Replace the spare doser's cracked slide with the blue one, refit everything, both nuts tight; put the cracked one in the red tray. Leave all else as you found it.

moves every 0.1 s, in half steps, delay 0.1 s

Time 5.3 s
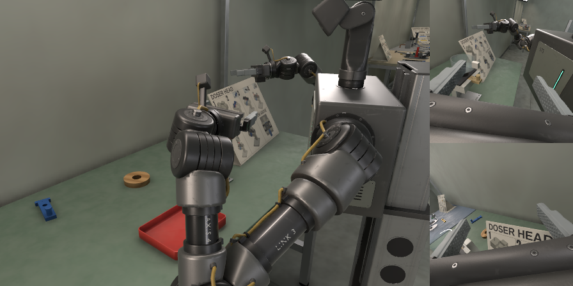C523 R523564582401507486487517598110e637597608 L512560440538507592591512461110e497612348

hold
B500500494
B500500479
R502500501 B500500462
Re505496498 B500500455
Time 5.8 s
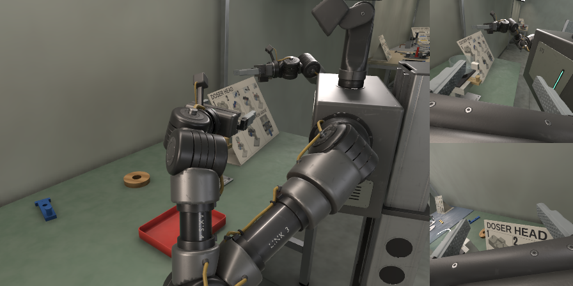C523 R528564585401507490491517598110e641597607 L511560444542507590590512457110e494612350

B500500462
L500500500 B500500478
hold
L497500496
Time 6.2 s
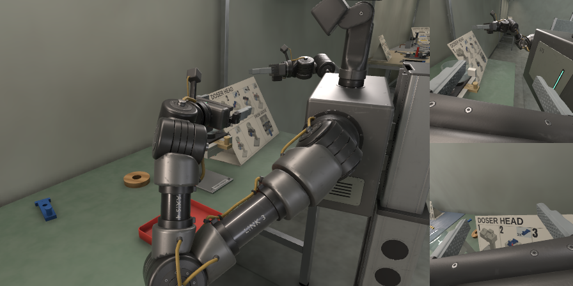C523 R541564591400507499500517599110e658597602 L511560453551507586585512449110e484612363

hold
R500500500
hold
hold
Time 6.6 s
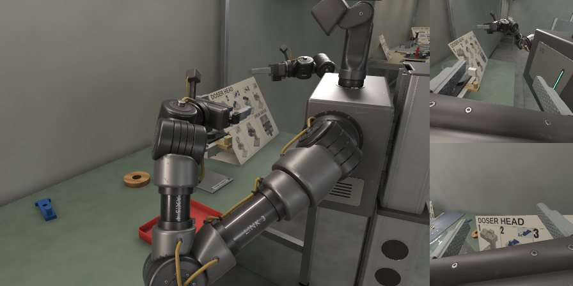C523 R540564591400507499500517599110e657597602 L511560452550507586585512449110e484612362

L505508523488496498460
L511516547473492494460
L512518552463488493460
L508518543456486492460
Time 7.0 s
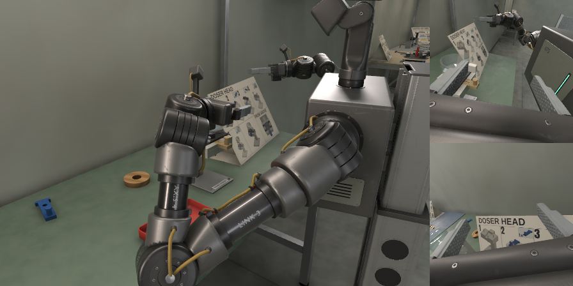C523 R540564591400507499500517599110e657597602 L512562458548516586587504451096e480608365

L506516535454482493460
L505516532455480494471e460396535
L504516534458476493500e469384527
L504516534458474493500e479378518
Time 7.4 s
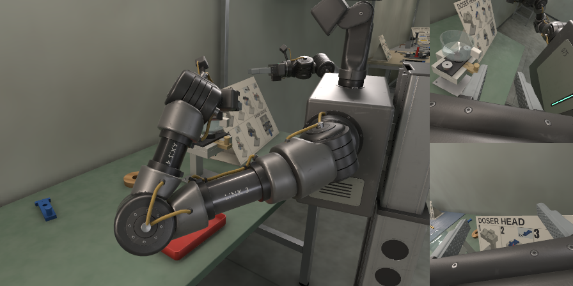C523 R540564591400507499500517599110e657597602 L513565466539540583592485464045e471589372

L505516532460472494500e487374523
L504514530462470495500e492376535
L504514530464468499500e499374543
L503516531464466499500e507372550
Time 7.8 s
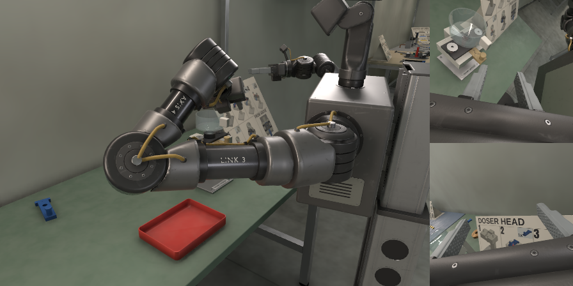C523 R540564591400507499500517599110e657597602 L514568473525561575596474489045e468565378

L503514531466464500500e517372555
L503512531469462499500e527374558
L501512530471462502500e537378561
L502512529473462503500e546382566
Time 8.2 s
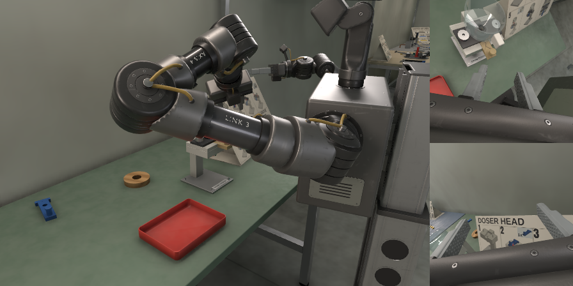C523 R540564591400507499500517599110e657597602 L515571479508577563595474520045e471539389

L501514530475460504500e557384570
L501512530477458505500e568388572
L502512529479456509500e579394576
L502512529481456510500e588402576
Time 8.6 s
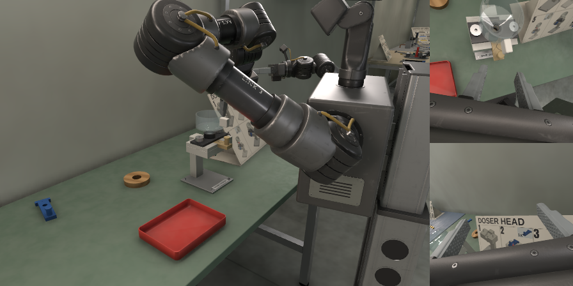C523 R540564591400507499500517599110e657597602 L515574485489587548585483549045e482516403

L500512530484456512500e597412581
L498514533486458513500e593432588
L499522538489468512500e569462591
L499528538492478510500e552482579
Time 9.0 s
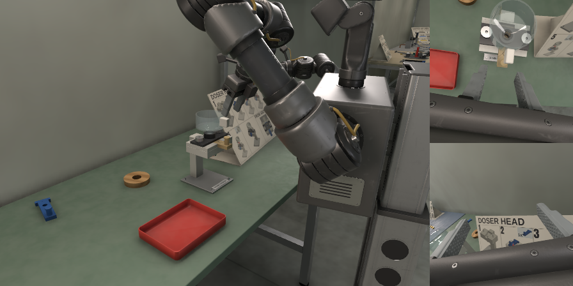C523 R540564591400507499500517599110e657597602 L515577492470590532567497574045e500499419

L497520526497488505500e529492546
hold
hold
hold
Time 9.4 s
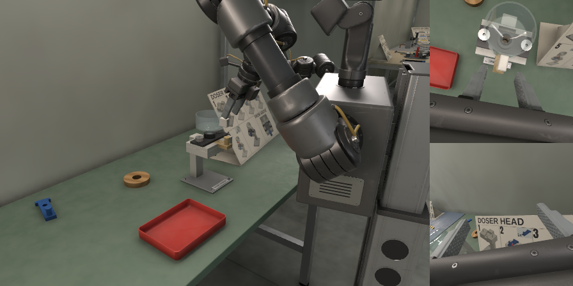C523 R540564591400507499500517599110e657597602 L515581497465590527562500579045e507496430

hold
L492524510
L487546516
L482552515501502498500
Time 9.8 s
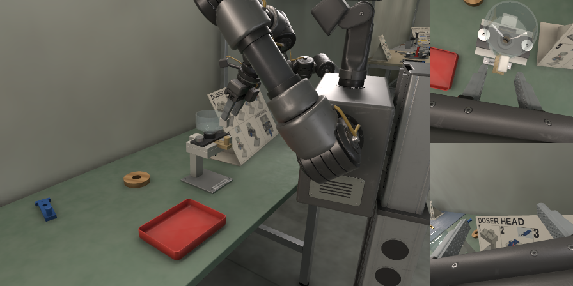C523 R540564591400507499500517599110e657597602 L514583497465590527562500579045e506497431

L484542512
L492522507
hold
L500500500
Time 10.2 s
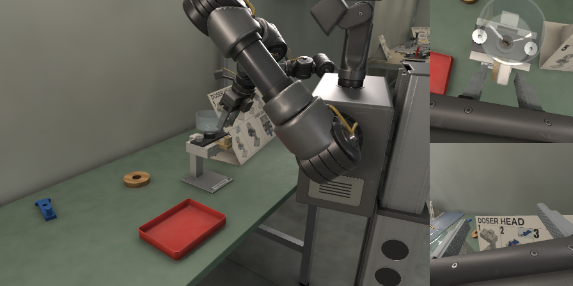C523 R540564591400507499500517599110e657597602 L511590500466590528562499578045e502502436

L500500500500500500460
L498500499500500500460
L500500500500500500460
hold
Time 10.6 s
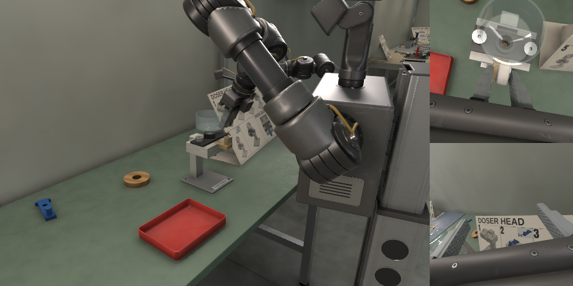C523 R540564591400507499500517599110e657597602 L511590500466590528562500578020e502503436

hold
hold
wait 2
L499488497
L496476498
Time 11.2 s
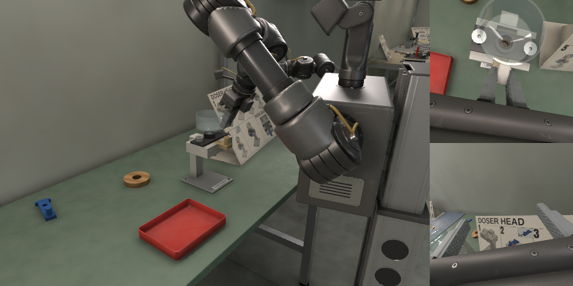C523 R540564591400507499500517599110e657597602 L511590500466590528562500578015e502503436

L482468499
L464470499
L429486497499502502500
L403506497499506502500e455526461
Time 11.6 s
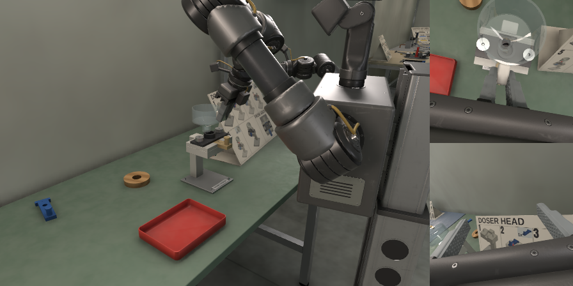C523 R540564591400507499500517599110e657597602 L507585500466590528563499578015e501501431

L390520496500510500500e444538457
L390526496502512501500e443544459
L392530497502512501500e445548463
L393532496500510500500
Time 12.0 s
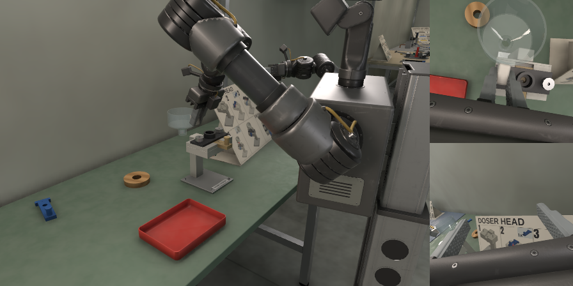C523 R540564591400507499500517599110e657597602 L485589499469590530568500573015e491508424

L396536498500510500500
L398542499501512503500
L402550499501512503500
L408560497502512501500
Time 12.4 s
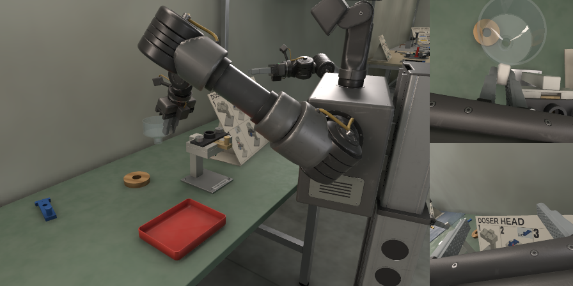C523 R540564591400507499500517599110e657597602 L464597499471590532574500568015e481519418

L419572498502512501500
L430582498502510501500
L448592499502510501500e472562501
L463594500502508501500
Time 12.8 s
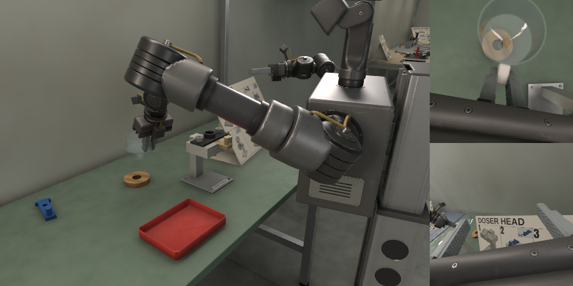C523 R540564591400507499500517599110e657597602 L448612498473590534579500562015e473531416

L481580501
L493558501
L500530500
hold
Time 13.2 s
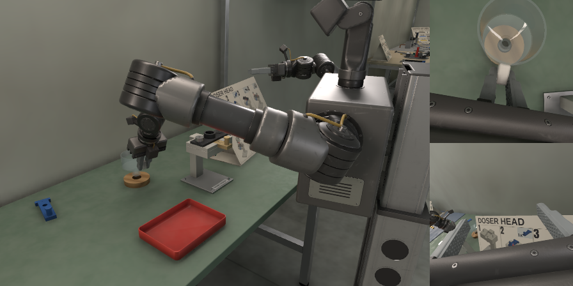C523 R540564591400507499500517599110e657597602 L444627498474590535580500560015e469542416

L502500501
hold
hold
L500516500
L500530500
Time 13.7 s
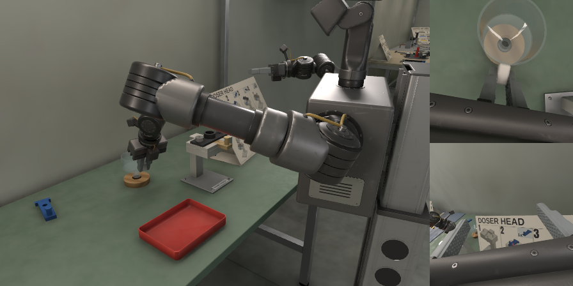C523 R540564591400507499500517599110e657597602 L445627498474590535580500560015e469543416

L500532500
L499522502
L500512500
hold
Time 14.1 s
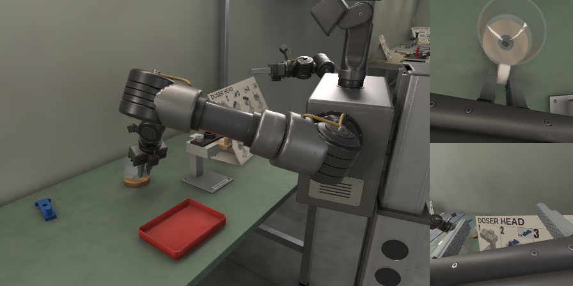C523 R540564591400507499500517599110e657597602 L444633499474590535580500560015e468547417

L501502498
hold
hold
L500504500498500499526
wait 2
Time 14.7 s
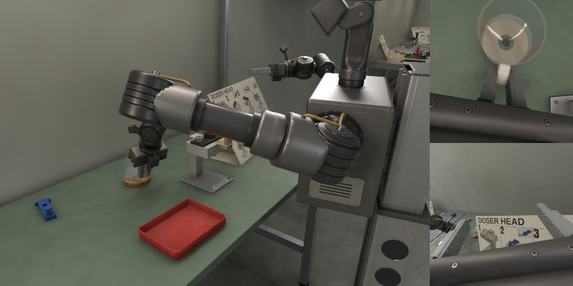C523 R540564591400507499500517599110e657597602 L445633499474590536580500560015e468547417

L500500500
hold
hold
L504484493
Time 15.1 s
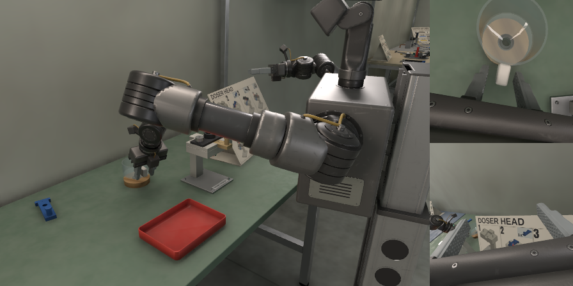C523 R540564591400507499500517599110e657597602 L445634499474590535580500560041e468547417

L510460485
L519440474495512504496
L529434464484532507500
L533438461476552510500e525430484
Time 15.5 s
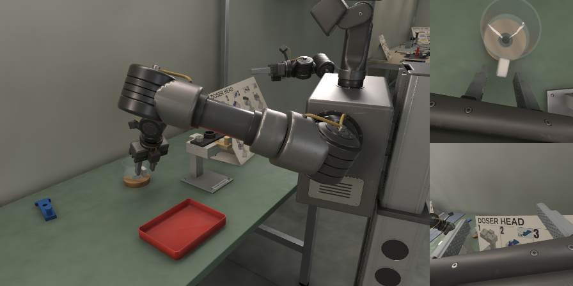C523 R540564591400507499500517599110e657597602 L447627496474590535582501557037e469542414

L531448465469564510500
L527456467469572510500
L527458467470572509500
L527458464471574507500
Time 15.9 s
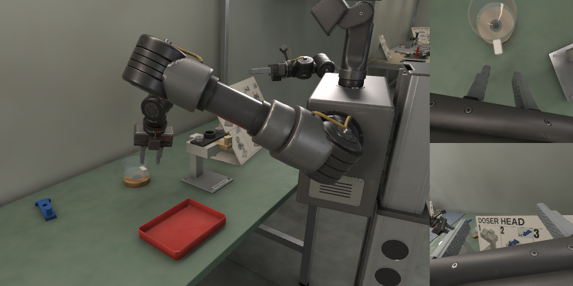C523 R540564591400507499500517599110e657597602 L453616489480594528597516518037e474529412

L528456465472574505500
L530458466473574503500
L530458466474576502500
L528458465476576498500e535452503
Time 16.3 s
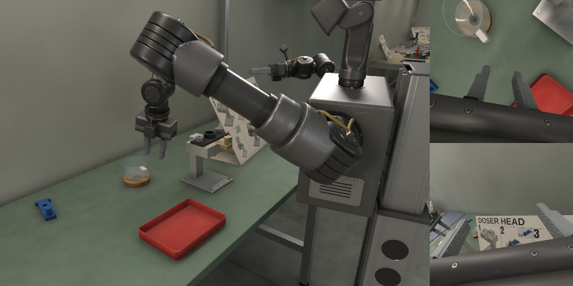C523 R540564591400507499500517599110e657597602 L458607482487598518592519464037e479520411

L528456465479576497500e537450504
L528456465480576496500e537454504
L531456465481576494500e537458504
L529456464483566493500e538460498
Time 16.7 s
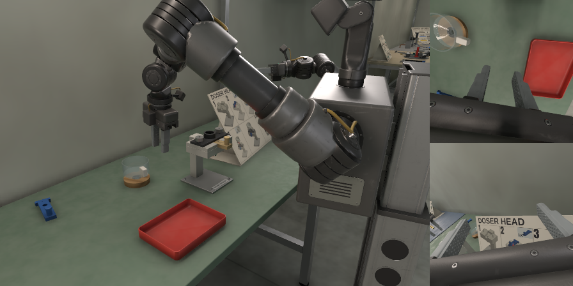C523 R540564591400507499500517599110e657597602 L464598475495600507560509421037e486510411

L529454464489546494500
L523462471496526495500
L511480483
L503496495498502499500
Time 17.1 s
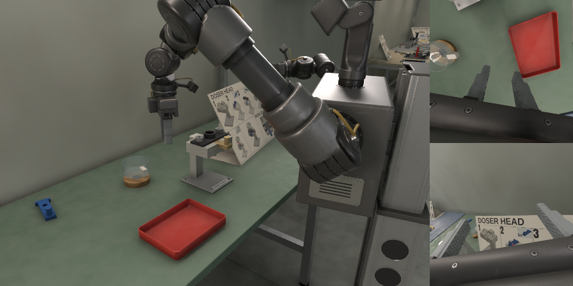C523 R540564591400507499500517599110e657597602 L470590468499600501529501404037e493503409

hold
hold
hold
R501498498
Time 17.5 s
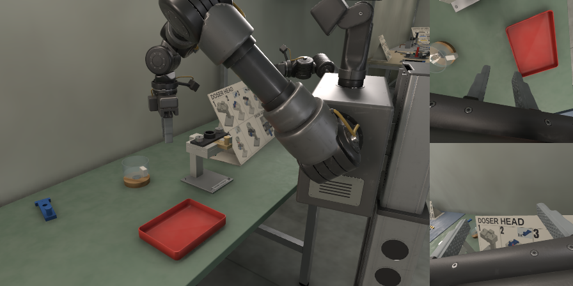C523 R540564591400507499500517599110e657597602 L470589467500600500528500404037e494503409

R499496502499502502500
R499492506496504503500
R500488509494504503500e491506504
R500484512491506504500e485510506
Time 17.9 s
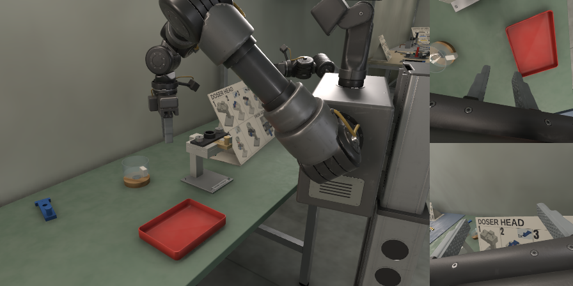C523 R540563591400506500501518598110e657597602 L470589467500600500528500404037e494503409

R499480513490508506500e483510506
R500476516489508508500e484508505
R501470519485510510500e483510506
R502466522483510511500e479510509
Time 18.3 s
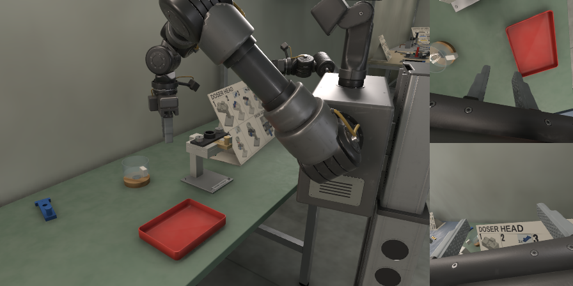C523 R540559594400502504505525597110e654598603 L470589467500600500528500404037e494503409

R503462524482512513500e475512512
R504458525481512514500e471510511
R506454526480512516500e468508512
R508450527478512520500e466506511
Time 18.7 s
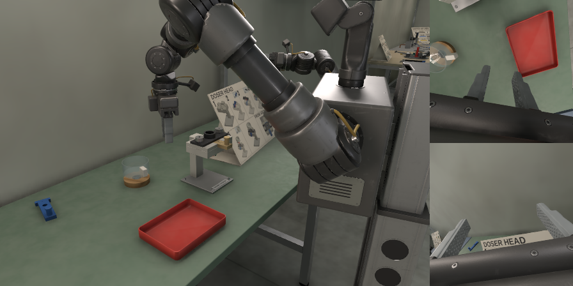C523 R540552599401494512509538592110e649600605 L470589467500600500528500404037e494503409

R508446523475510520500e460504514
R493460496473496515500e455502516
R475478459473476508500e450504516
R462490431475462504500e449508513
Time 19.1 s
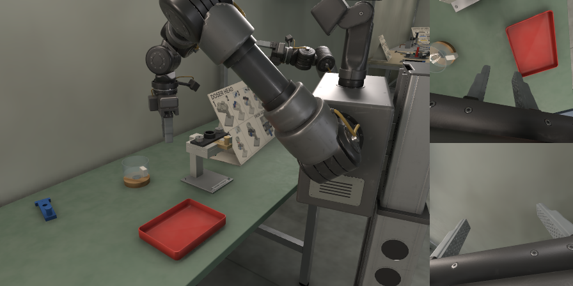C523 R541542602403485518507554584110e641601608 L470589467500600500528500404037e494503409

R459494418472456501500e442504514
R458504411465452492500e437500515
R460514403460450485500e430498514
R465518398460448478500e433490513
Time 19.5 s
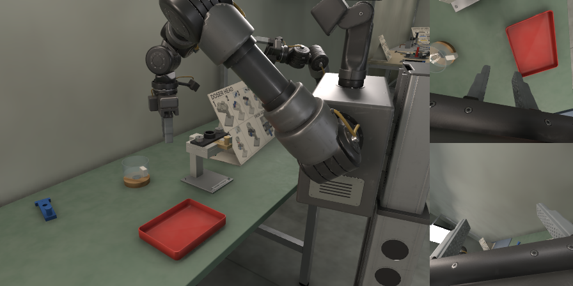C523 R533541587401486493485571569110e630601611 L470589467500600500528500404037e494503409

R471518395463448473500e433484513
R481516394467450468500e433476513
R488516393469454465500e434470512
R495518397474456460500e435464510
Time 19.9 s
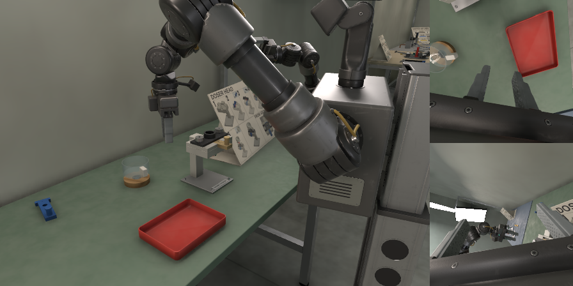C523 R527545566408497462480589541110e616598614 L470589467500600500528500404037e494503409

R502518401478458456500e438456509
R510520407484462455500e437454506
R518522414488466452500e441448504
R521522425492472452500e451444502
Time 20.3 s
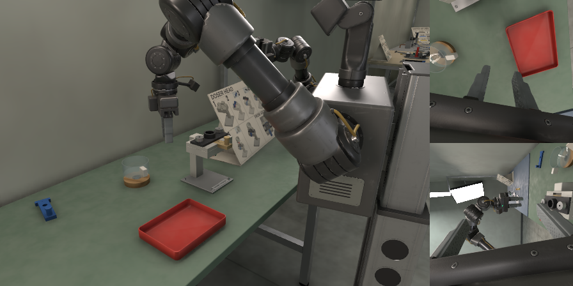C523 R527548546424514437499597523110e603590616 L470589467500600500528500404037e494503409

R525522434495476451500e456442501
R527522442498480453500e462446499
R527522451503486454500e463444496
R527522460504490456500e471442495
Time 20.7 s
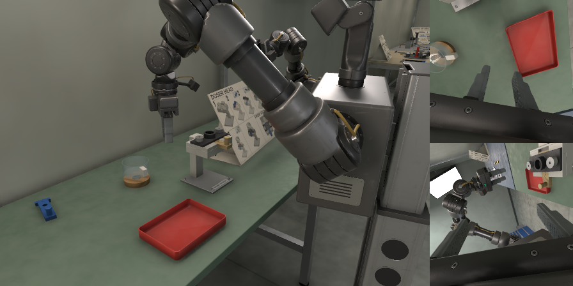C523 R531553532444533424528594521110e594579616 L470589467500600500528500404037e494503409

R527518467506492460500e477446496 Le500496500
R526516473507494463500e482448495
R525518480508498465500e482456492
R522512485507500470500e485460494
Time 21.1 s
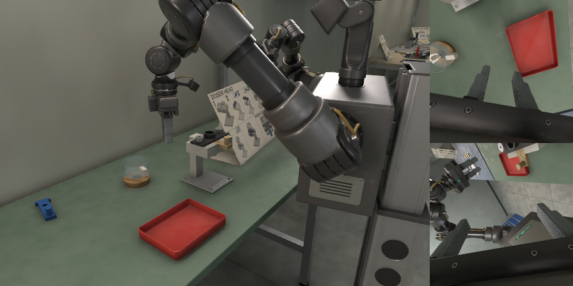C523 R537557525460550423552581526110e589568615 L470589467500600500528500404037e494503409

R520512488507500474500e488466493
R516508493507500479500e494466494
R512508495505502482500e498472495
R509506496504502489500
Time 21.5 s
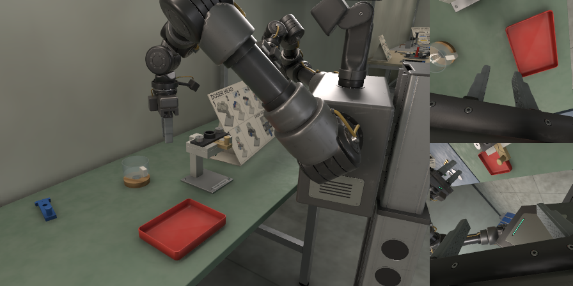C523 R540559523471561426566569530110e586561614 L470589467500600500528500404037e494503409

R506504497504502493500
R503500499502500496500
hold
hold
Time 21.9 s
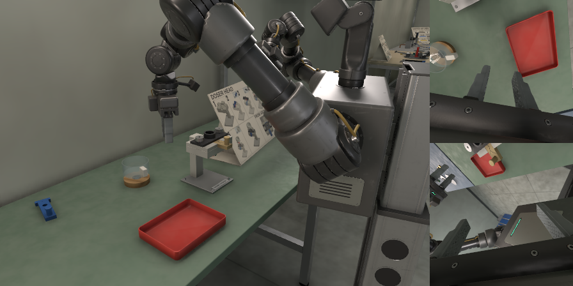C523 R542560522474564428571563531110e586558614 L470589467500600500528500404037e494503409

R478522495504512484460e478484490
R455542491509526466460e461462480
R442552489517540452460e455430470
R445550492521552445460e462406461
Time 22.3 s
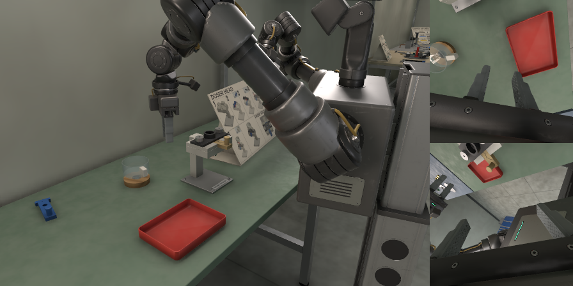C523 R538564522476569432580554526106e582555612 L471589468500600500528500404037e494502409

R450548495524560445460e464392450
R454546497526564448460e458396440
R453548499526566453500e454398427
R451548498529568456500e450406420
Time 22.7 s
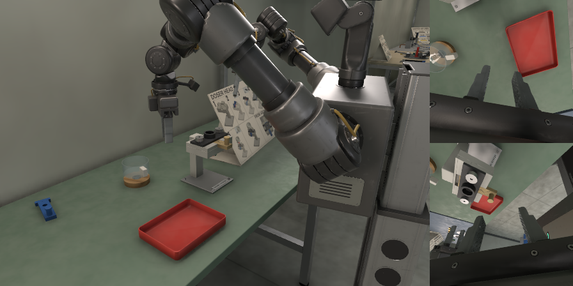C523 R527574520483586452598517497048e573535602 L470589467500600500528500404037e494502409

R451548498530570462500e446412408
R452546496532572467500e440426398
R454548497533574473500e440434389
R456550496535570478500e440444385
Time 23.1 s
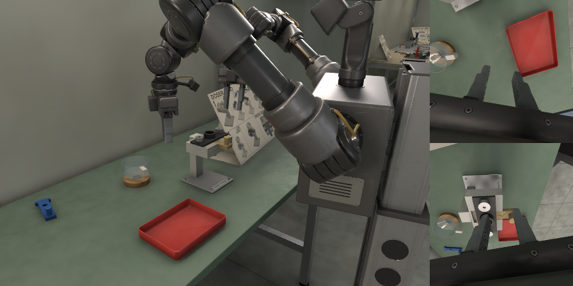C523 R517584520492597477587496451037e563518585 L470589467500600500528500404037e494502409

R458552497529556484500e445466401
R463552496519538490500e450494429
R479534497508518498500e470508467
R493514501
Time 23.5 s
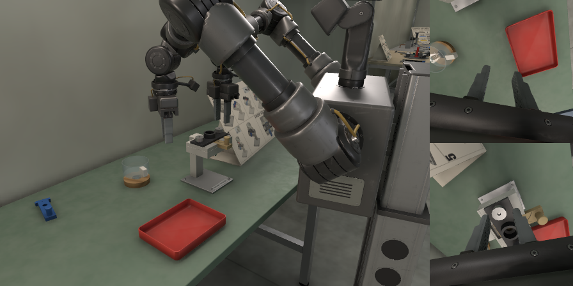C523 R509595519500600499561499421037e551511565 L470589467500600500528500404037e494502409

hold
hold
hold
hold
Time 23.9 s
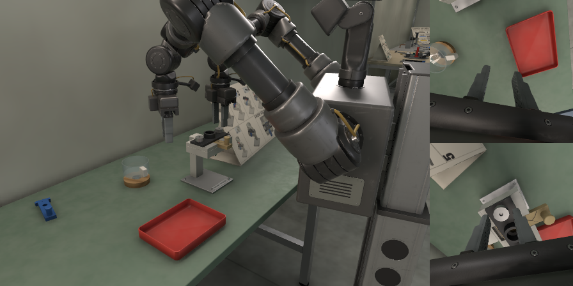C523 R508596519500600500559500419037e550512565 L470589467500600500528500404037e494503409

R498516499501500498500
R497528501
R498532499
R498524499
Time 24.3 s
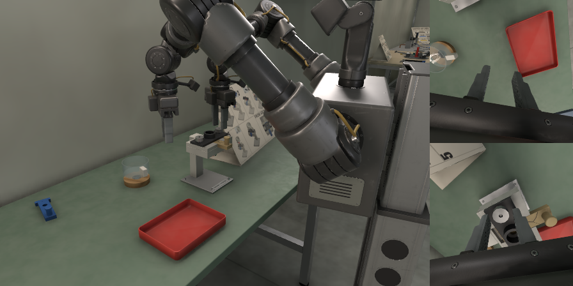C523 R508599519500600500559500419037e548514564 L470589467500600500528500404037e494503409

R500514500
R500504500
hold
R500500500500500500479
